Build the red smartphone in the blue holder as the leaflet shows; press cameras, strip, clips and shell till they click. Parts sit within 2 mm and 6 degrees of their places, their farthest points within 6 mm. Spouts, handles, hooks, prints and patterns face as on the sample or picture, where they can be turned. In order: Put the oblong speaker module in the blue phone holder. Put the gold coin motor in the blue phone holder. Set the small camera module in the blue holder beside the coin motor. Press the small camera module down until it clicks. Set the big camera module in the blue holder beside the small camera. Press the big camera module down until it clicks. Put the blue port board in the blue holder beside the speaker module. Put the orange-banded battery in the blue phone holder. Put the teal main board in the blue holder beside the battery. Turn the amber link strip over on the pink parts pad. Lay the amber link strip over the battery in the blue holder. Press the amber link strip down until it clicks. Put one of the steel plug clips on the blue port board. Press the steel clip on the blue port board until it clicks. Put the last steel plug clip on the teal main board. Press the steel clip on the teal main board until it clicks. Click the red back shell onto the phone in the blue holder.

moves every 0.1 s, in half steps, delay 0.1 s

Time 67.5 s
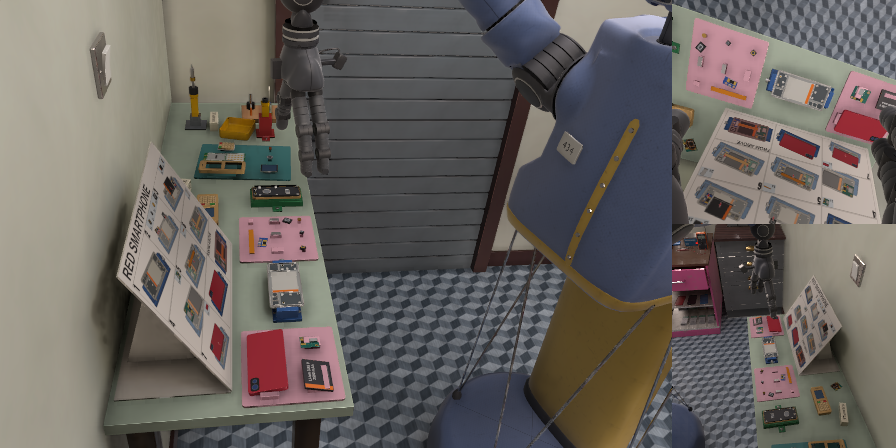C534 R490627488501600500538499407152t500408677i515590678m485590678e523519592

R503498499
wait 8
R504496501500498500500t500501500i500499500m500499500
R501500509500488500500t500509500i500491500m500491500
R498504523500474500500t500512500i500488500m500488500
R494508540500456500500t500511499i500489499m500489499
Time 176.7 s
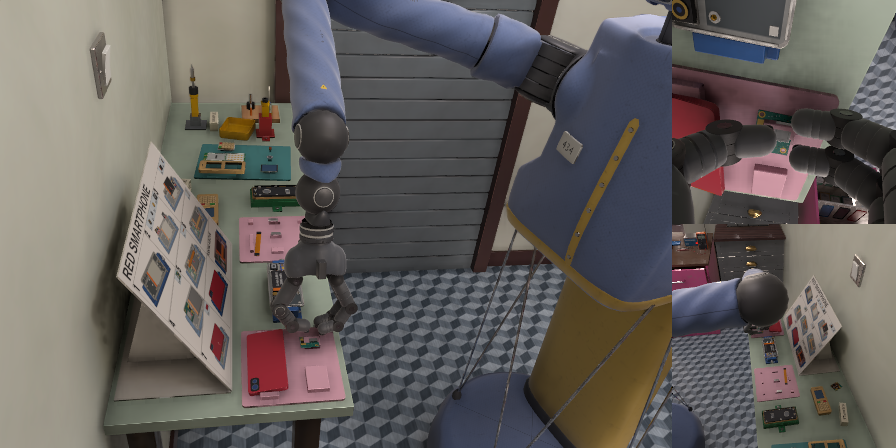C534 R502701444502595470597505524010t500483657i515515659m485515658e489574567

Rt500497501m500503501
hold
hold
R502500501
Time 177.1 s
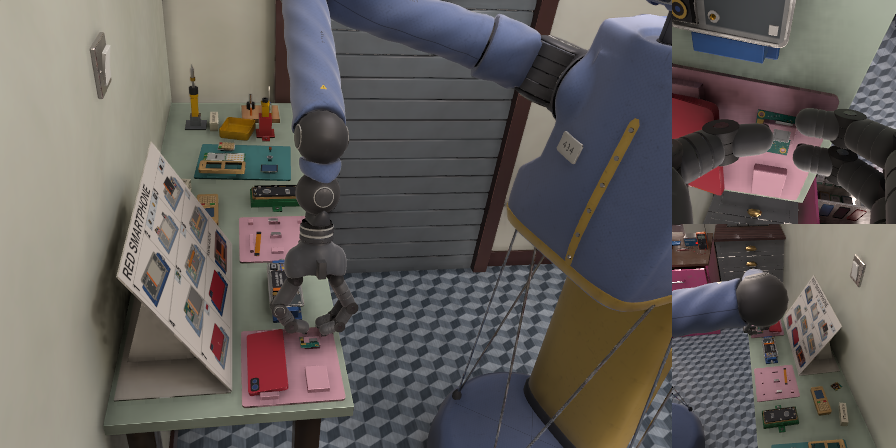C534 R502701444502595470597505524015t500480658i515518660m485518660e489574567

hold
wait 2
R501498498
R501500496499500497500
R501504496
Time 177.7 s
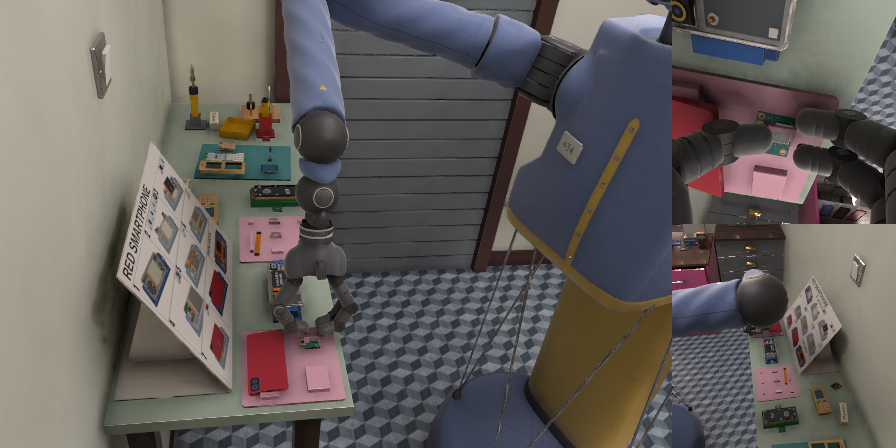C534 R501702444502595470597505524016t500480658i515518660m485518660e489574568

R501508496501500498500
R501508496
R502506494
R501504496
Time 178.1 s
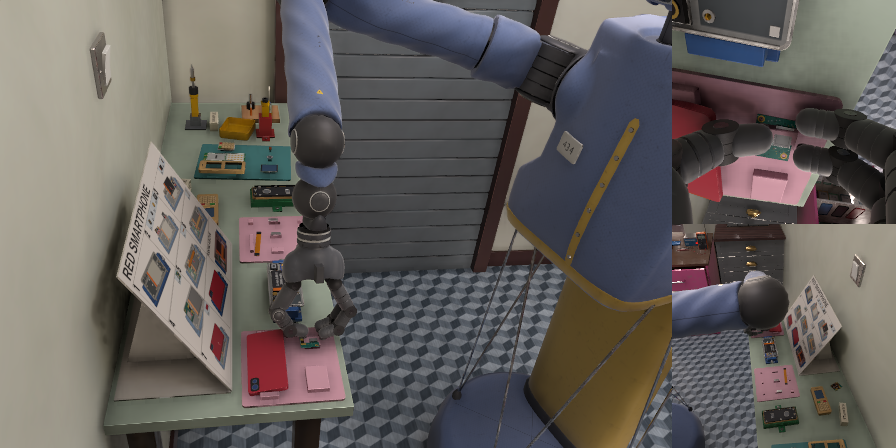C534 R501703443504595470597504524016t500480658i515518660m485518660e488576567

hold
hold
hold
Rt500506500i500495500m500495500
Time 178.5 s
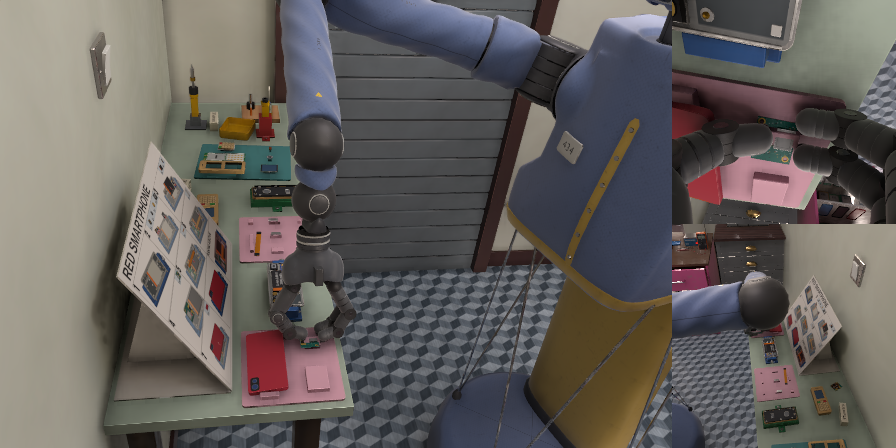C534 R501704443504595470597504524016t500480658i515518660m485518660e488577567

hold
Rm500495500
Rt500504500i500495500m500495500
Rt500499500m500500499
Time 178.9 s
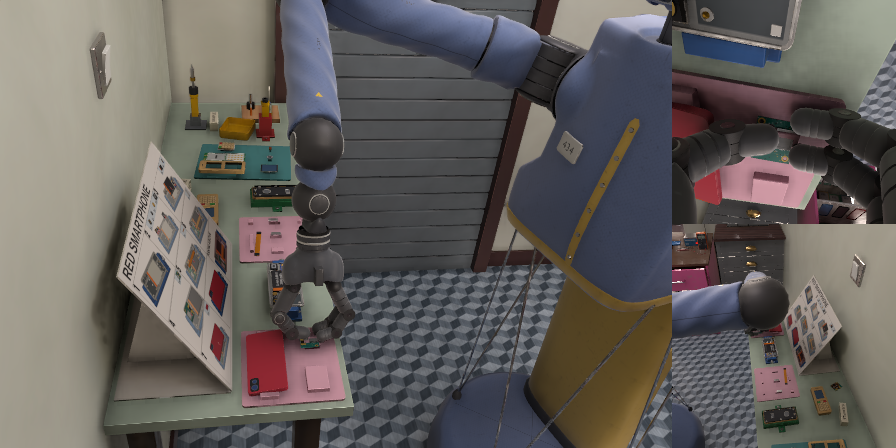C534 R501704443504595470597504524007t500484659i515514660m485515660e488577567

Ri500495500m500500499
Rt500501499i500501500m500498499
Rt500503498i500500499m500497499
hold
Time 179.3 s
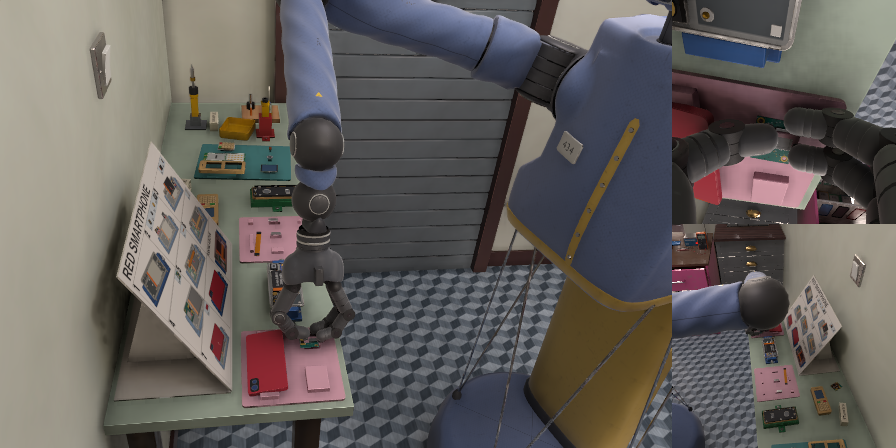C534 R501704443504595470597504524006t500484659i515509660m485514660e488577567

hold
R503494499
R503490499m500496498
R503486499500504500500e502492501
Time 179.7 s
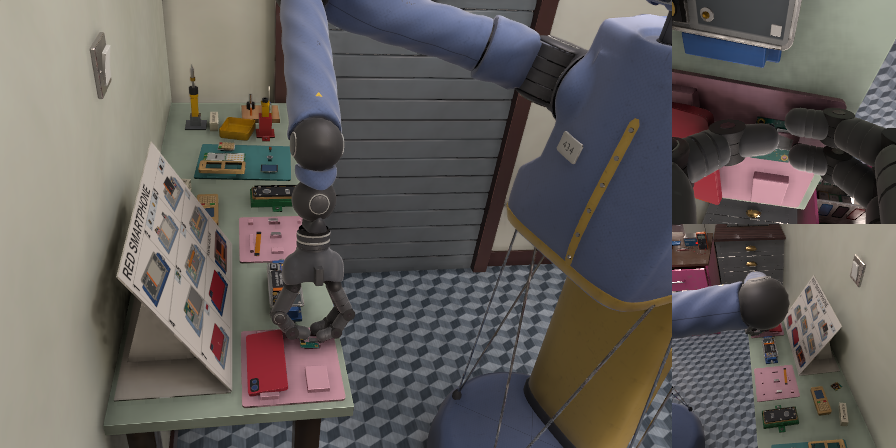C534 R501704443504595470597504524005t500485658i515510659m485515661e488576567

R504482499501512498500
R504476499501524496500
R502474501502534494500
R498470506503542492500
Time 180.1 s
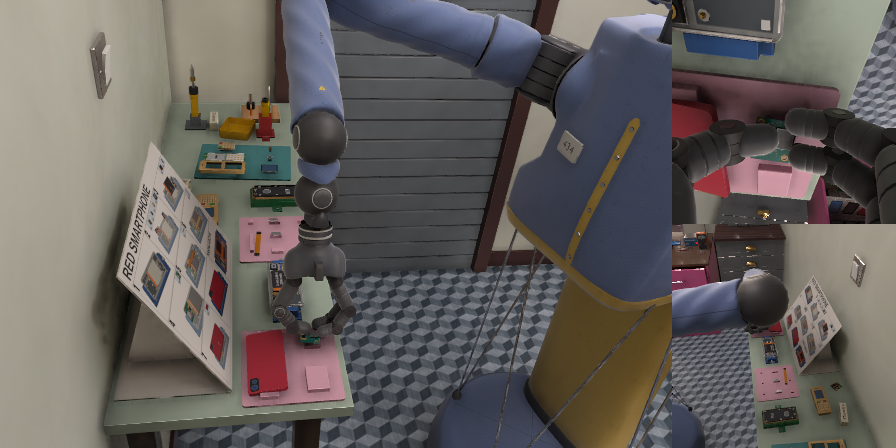C534 R502701443503595470599502515005t500485658i515510659m485515661e488574567

R498470512503548491500e504490512
R495472519503550491500e505488515
R492478529505550491500e505492517
R487484536507550492500e503494520
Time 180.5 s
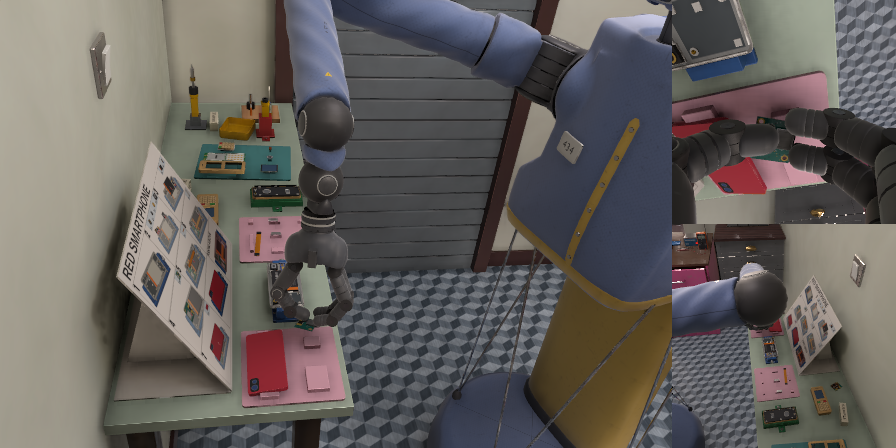C534 R500695446499596472598496481005t500485658i515510659m485515661e489572569

R485490541507552492500e504498518
R486494539509550493500e502500511
R486498538510550491500e502500507
R486500531512550491500
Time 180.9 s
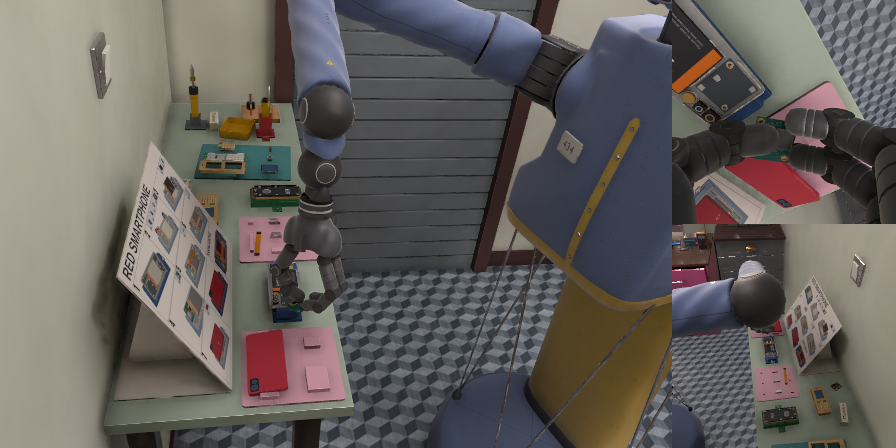C534 R497693454495597478584492446005t500485658i515510659m485515661e490570573

R488502527511550493500
R492504523513550494500
R493508519514548492500
R496510511514544492500e495504466
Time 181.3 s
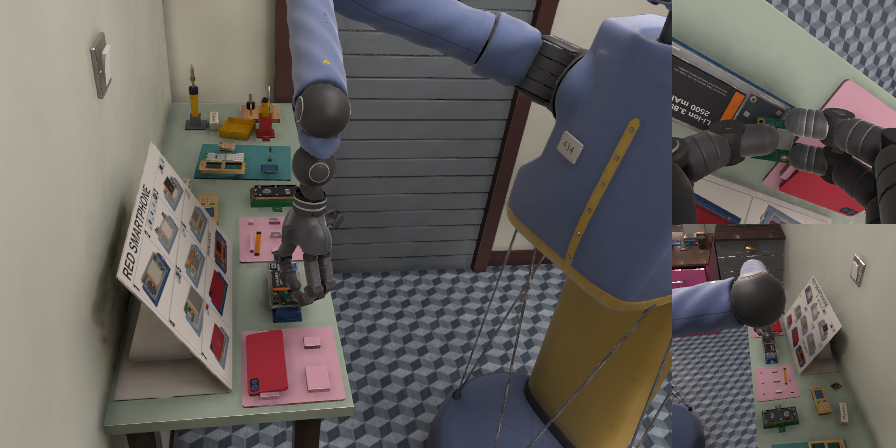C534 R494694461495599487557493418005t500485658i515510659m485515661e490570572

R498512506513538494500e495502466
R500508500510526497500
R503506499504516499500
R503502499503508499500
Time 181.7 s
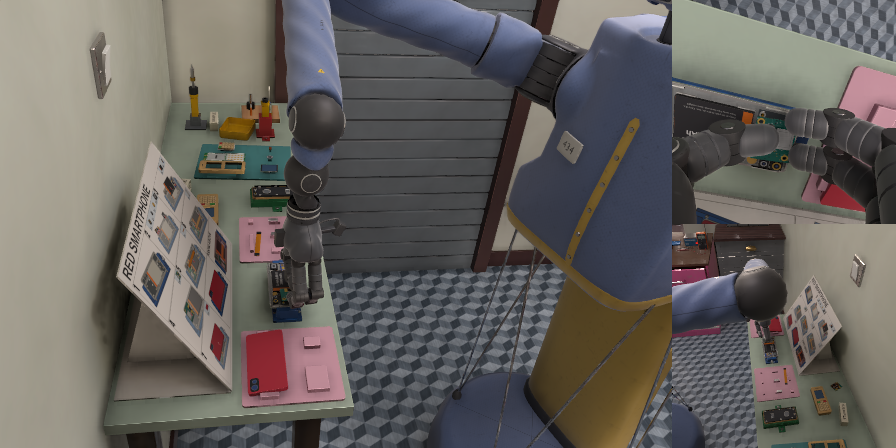C534 R493697463497600497532498405005t500485658i515510659m485515661e489571566

hold
hold
hold
hold
hold
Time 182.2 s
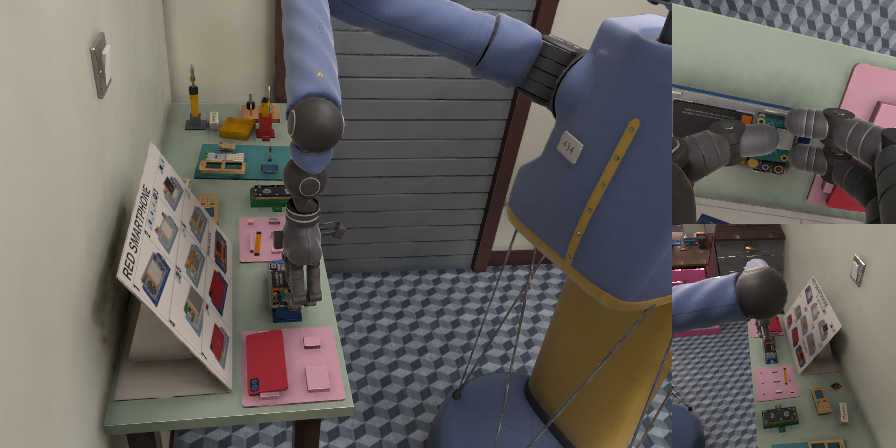C534 R493698463498600498529499404005t500485658i515510659m485515661e489571564

R502498501494500500500
R502500501489500500500
R501502503492500499500t500502500m500495497
hold
R501502496
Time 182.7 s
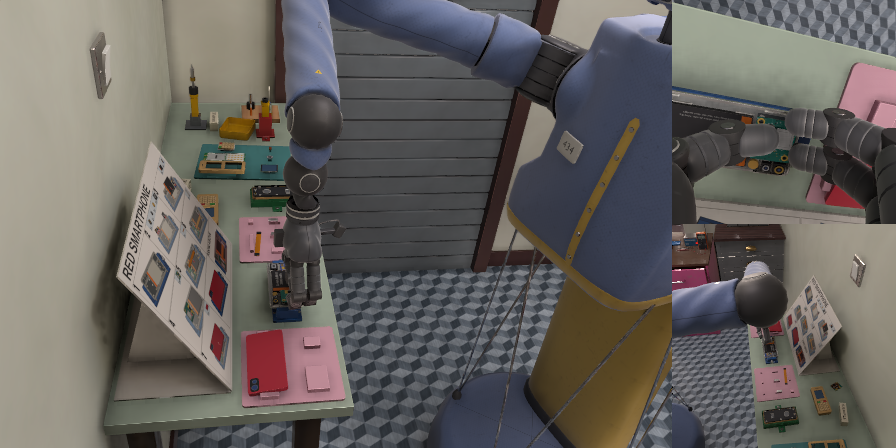C534 R493698463498600493529494404005t500484659i515510659m485515660e489573569

R503502497
R503504499
R502504501
R502504501
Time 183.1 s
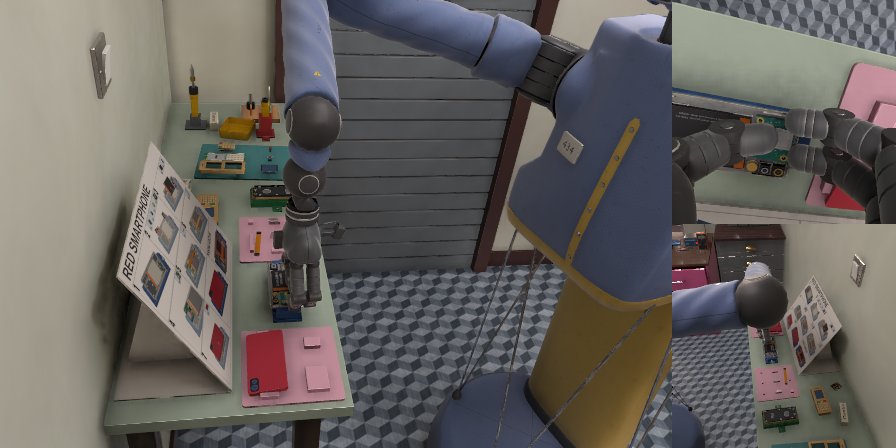C534 R493699463498600493529494404006t500484660i515510659m485514660e489574569

R503498499
hold
hold
hold
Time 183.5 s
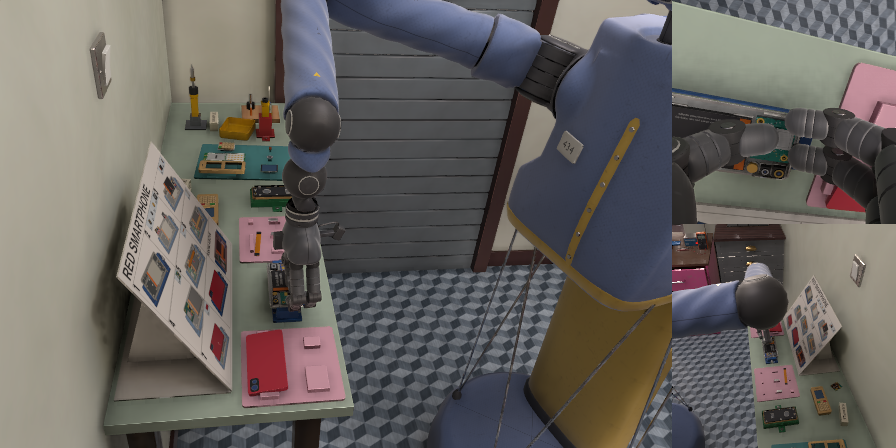C534 R493699463498600493529494404006t500484659i515510659m485514660e489574569

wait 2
Rm500496498
Rt500501499m500498499
Rt500499500m500501500
Rt500498500i500502500m500502500
Rt500496500i500504500m500504500
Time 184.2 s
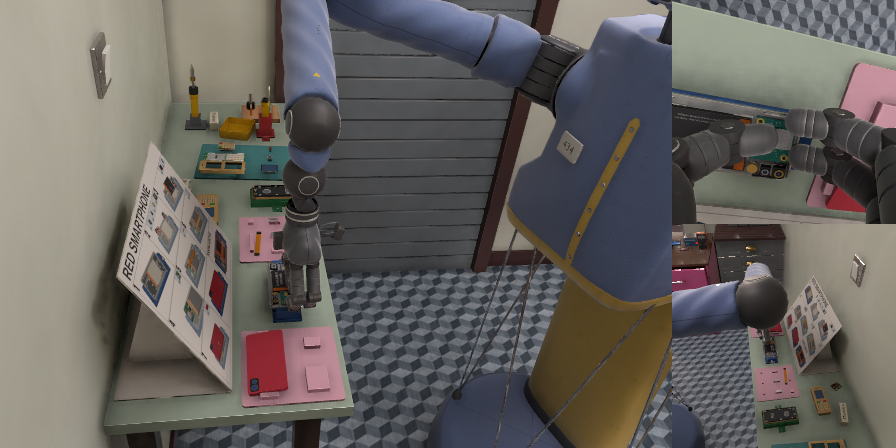C534 R493699463498600493529494404006t500484659i515510659m485515660e489574569

Rm500502500
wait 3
Rt500498501
R503496499
R503490499
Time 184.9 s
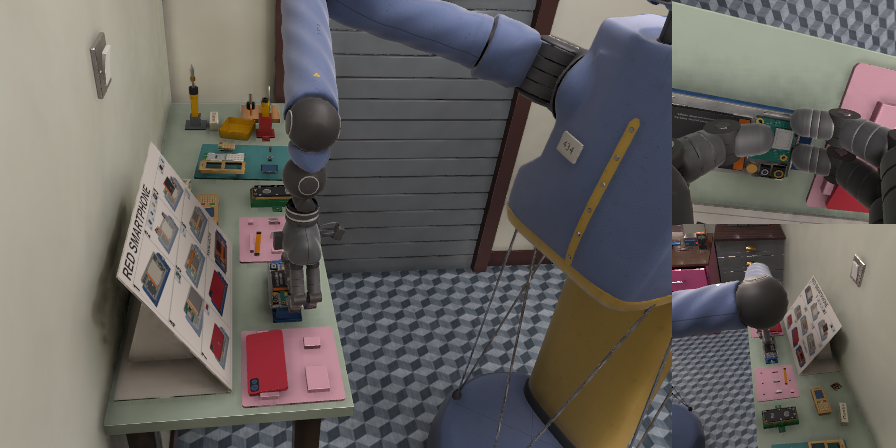C534 R493699463498600493529494404012t500481659i515514659m485517660e489574569

R502484501
R499476508500496500500t500501500i500502500
R495472519500490500500t500502499i500503501
R487476536502478501500
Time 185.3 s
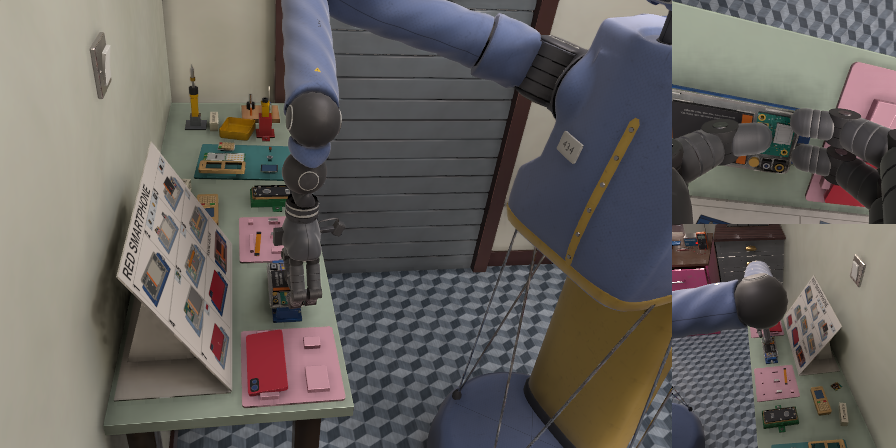C534 R493697464499600493530494405014t500479660i515514659m485517660e489573571

R482484551504466499500
R474490565505456498500e512488553
R470494576505448498500e515488557
R467496584504446499500e518492562
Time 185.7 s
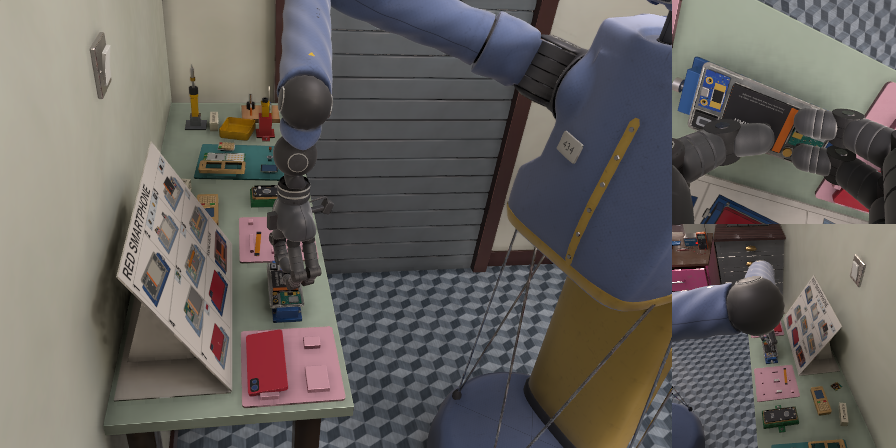C534 R488693474501600495551495414013t500481659i515517660m485517660e492570580

R467498584505446498500e517494559
R467496586505444498500e518494551
R465496585507444498500e516494549
R465498585507444498500e517494547
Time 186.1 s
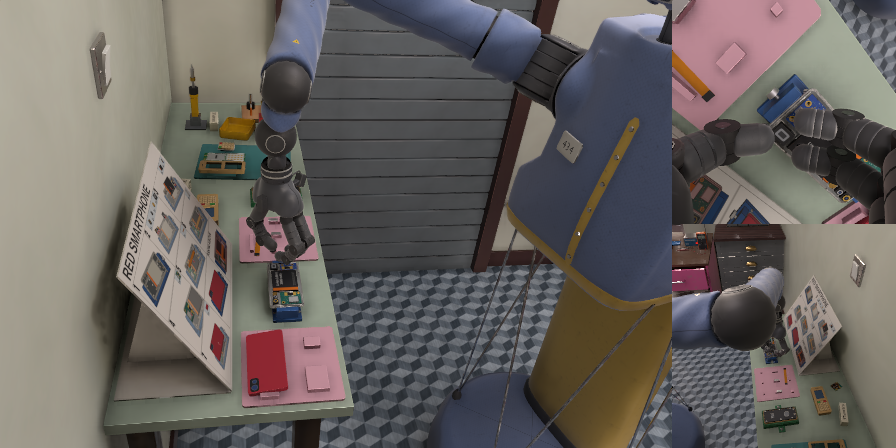C534 R481693493504600498581496442013t500481659i515517660m485517660e496567594

R465496583506444496500e517492540
R467498584506444496500e517492536
R468498582506444496500
R471502574507444494500
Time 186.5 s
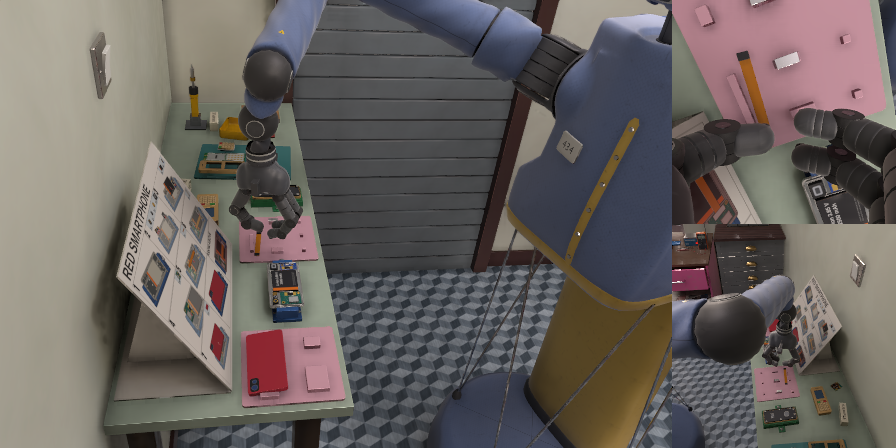C534 R473693512507600504598494480013t500481659i515517660m485517660e500565604

R474510565508444495500
R482520544506448496500
R491528524506454496500e491504484
R498528512505466498500e489504477
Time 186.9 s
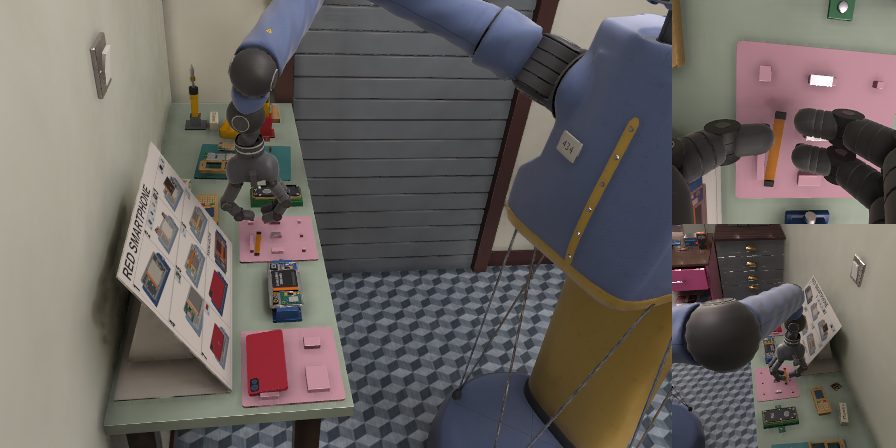C534 R468696526508599510597490520013t500481659i515517660m485517660e501565607

R499522502503478499500e490506479
R503512499501490498500
R503502499500496500500
hold
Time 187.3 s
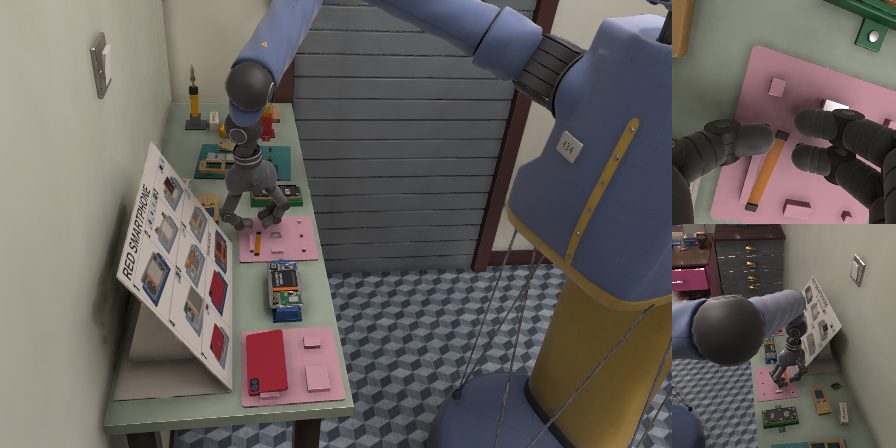C534 R467702528509599513592487537013t500481659i515517660m485517660e500565604

hold
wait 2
R503496499
R503494497
hold
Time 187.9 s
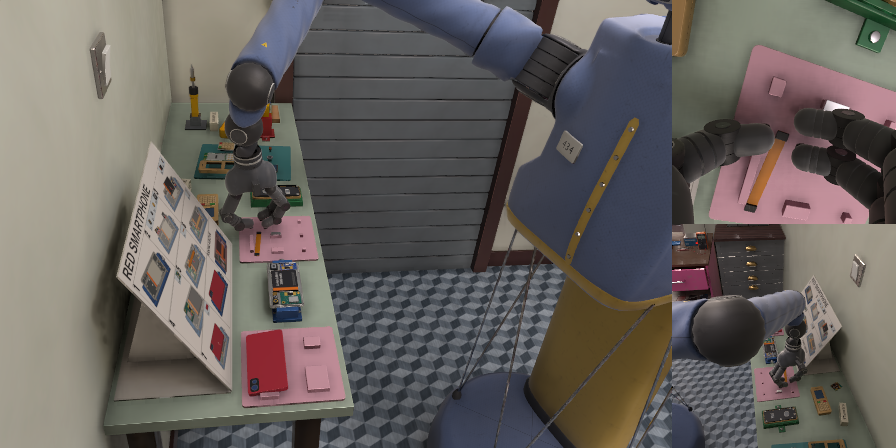C534 R467702528508599514592487538013t500481659i515517660m485517660e500566604

hold
hold
R503498499
R501500496503500497500
R501504496506498496500
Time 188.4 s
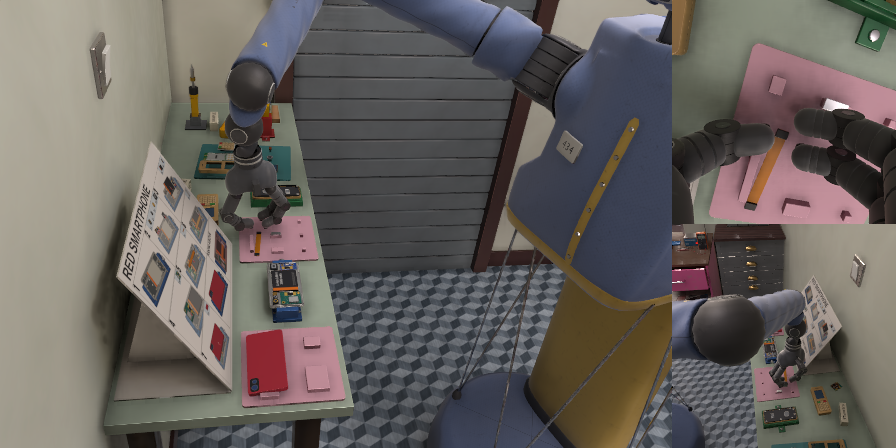C534 R467701527508599514592487538013t500481659i515517660m485517660e500565603

R501506496
R503506499
R504506501
R504506501
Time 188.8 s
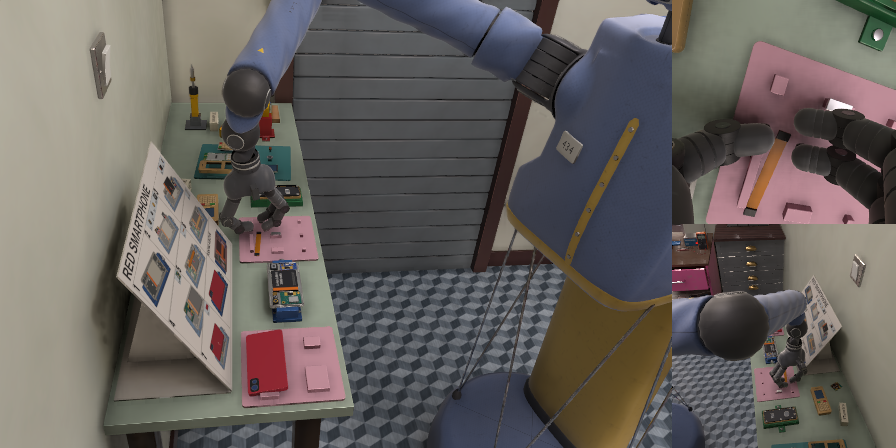C534 R467703527510598516591484538013t500481659i515517660m485517660e498566600

R504506501
R502506501
hold
R503498499
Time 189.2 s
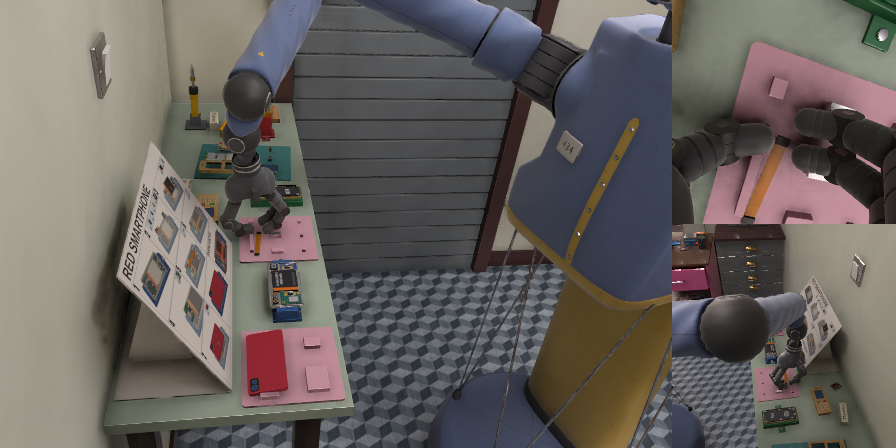C534 R467705528510598516591484538013t500481659i515517660m485517660e498567600

hold
hold
Rt500505500i500495500m500495500
hold
Rt500505500i500495500m500495500
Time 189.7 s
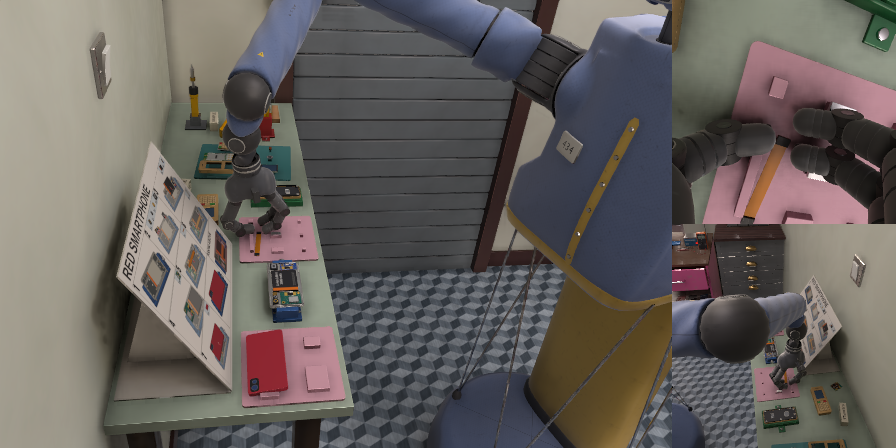C534 R467705528510598516591484538009t500483659i515515660m485515660e498567600

Rt500504500i500495500m500495500
Rt500504500i500495500m500495500
Rt500499500m500495500
Rt500500499i500500499m500500499
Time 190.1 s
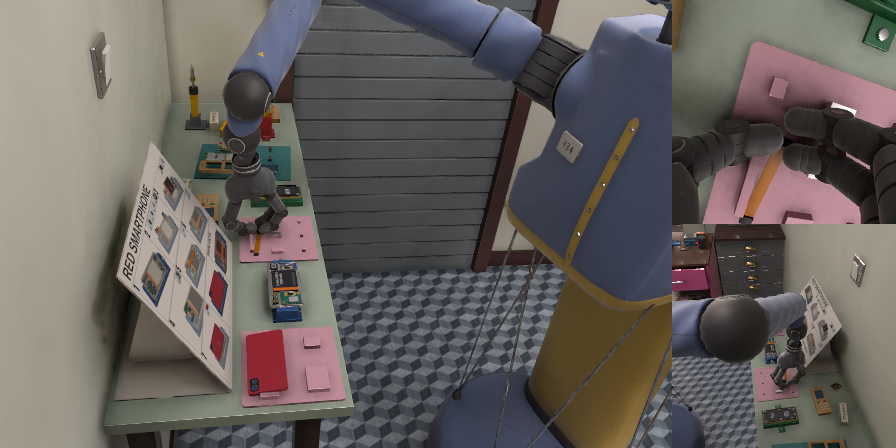C534 R467705528510598516591484538000t500488659i515509660m485510660e498567600

Rt500502498i500499499m500499499
Rt500503499
hold
hold
hold
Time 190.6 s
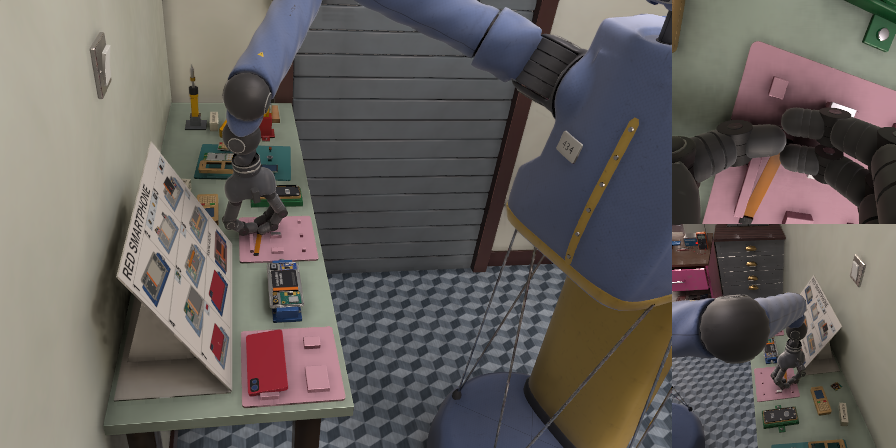C534 R467705528510598516591484538000t500490658i515507659m485508659e498567600

hold
Rt500497501i500503501m500503501
Rt500494501i500507501m500507501
Rt500492501i500509501m500509501
hold
Ri500504500
hold
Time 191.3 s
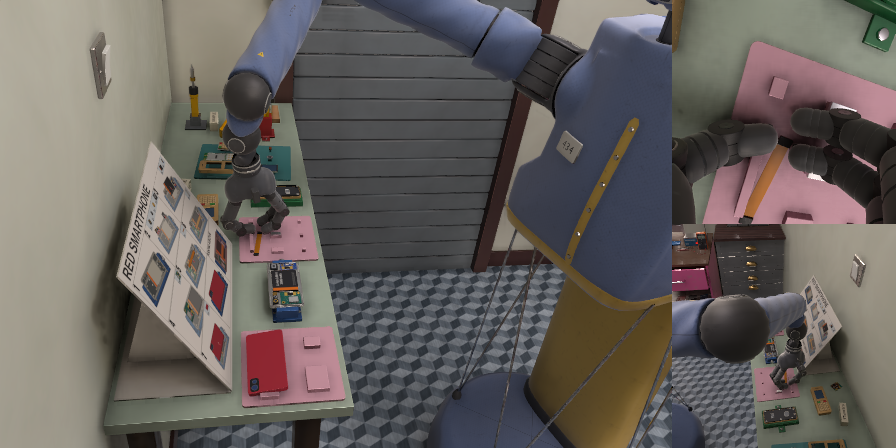C534 R467705528510598516591484538010t500483659i515515660m485515660e498567600

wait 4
R504498499
R504500499501500498500
R504500499
R504500499503500499500
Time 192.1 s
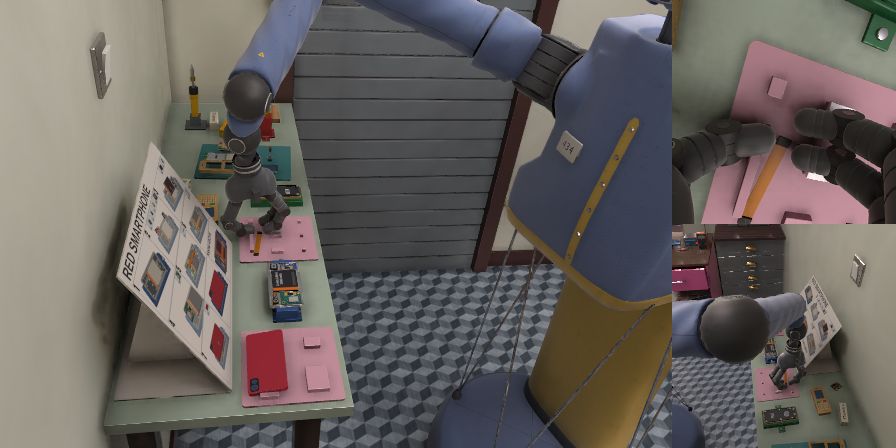C534 R467705528511598516591484538013t500482658i515517660m485517660e498567600

R503496499500500500500
hold
hold
R503498499
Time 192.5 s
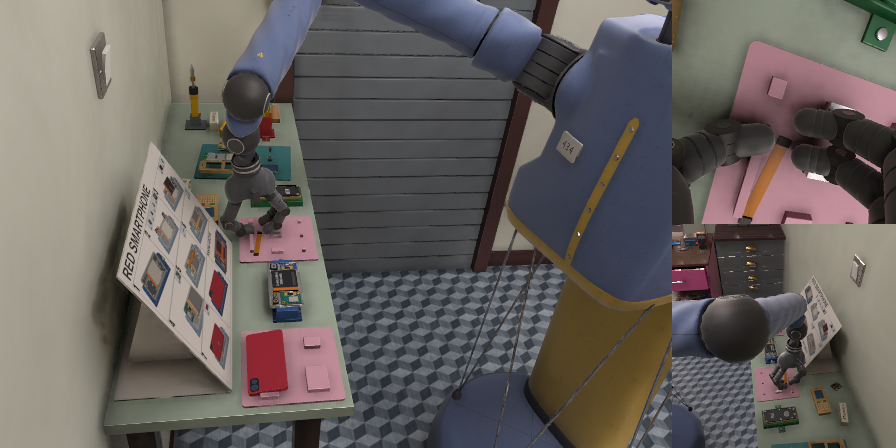C534 R467705528511598516591484538013t500482659i515517660m485517660e498567600

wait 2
R503498499501498504500
R503498499501496509500
R504498499501496509500
hold
